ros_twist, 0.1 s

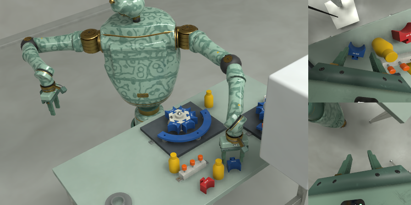R 334 -404 148, 0 0 -100, 99 -12 0, 47. L 585 424 50, 0 -1 -100, 15 -99 1, 64. Base. Camera 1765 278 1244, -80 -11 -59, -7 99 -8

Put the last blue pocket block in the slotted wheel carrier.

right_twist: {linear: {x: 0.000, y: 0.000, z: 0.000}, angular: {x: 0.00, y: 0.00, z: 0.00}}
right_gripper: {position: 0.047}
left_twist: {linear: {x: -0.011, y: 0.015, z: -0.035}, angular: {x: 0.00, y: 0.01, z: 0.09}}
left_gripper: {position: 0.064}
cmd_vel: {linear: {x: 0.000, y: 0.000}, angular: {z: 0.00}}
